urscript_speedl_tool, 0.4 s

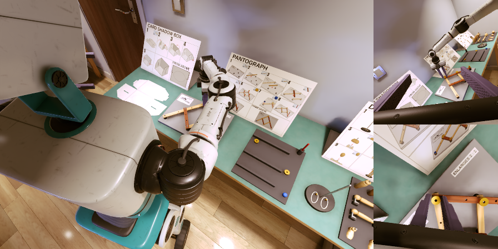R 70 774 688, 0 100 0, 1 0 -100, 29. L -392 442 570, 96 19 19, 12 32 -94, 128. Base. Camera 835, -4 82 56, 100 4 0

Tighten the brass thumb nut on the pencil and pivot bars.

speedl(in_tool([-0.001, 0.000, -0.001, 0.00, 0.00, -2.09]), a=5) # right
rq_move(198) # right
speedl(in_tool([0.000, 0.000, 0.000, 0.00, 0.00, 0.00]), a=5) # left
rq_move(0) # left
set_base([0.000, 0.000, 0.000])
